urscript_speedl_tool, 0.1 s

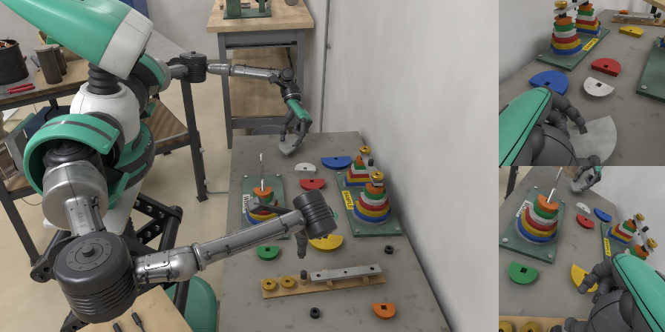R 85 604 596, -6 99 8, 28 -6 96, 21, tips 15 22 124, 15 72 126, 7 44 73, -10 40 64, -22 40 57. L 103 670 1134, -36 84 -40, -73 1 68, 26, tips 15 -18 125, 15 -74 126, 7 -44 67, -10 -40 59, -21 -40 53. Base. Camera 1531, -3 56 83, 100 5 0

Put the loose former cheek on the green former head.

speedl(in_tool([-0.109, -0.205, 0.107, 0.08, -0.19, 0.54]), a=5) # right
rq_move(200) # right
set_thumb([0.000, 0.000, 0.000]) # right
set_index([0.000, 0.000, 0.000]) # right
set_middle([-0.010, -0.001, 0.011]) # right
set_ring([0.000, 0.000, 0.000]) # right
set_little([0.000, 0.000, 0.000]) # right
speedl(in_tool([0.009, -0.003, -0.011, 0.00, 0.00, 0.00]), a=5) # left
rq_move(226) # left
set_thumb([0.000, 0.000, 0.000]) # left
set_index([-0.001, 0.010, -0.005]) # left
set_middle([0.000, 0.000, -0.018]) # left
set_ring([0.000, 0.000, 0.000]) # left
set_little([-0.002, -0.006, -0.011]) # left
set_base([0.000, 0.000, 0.00])
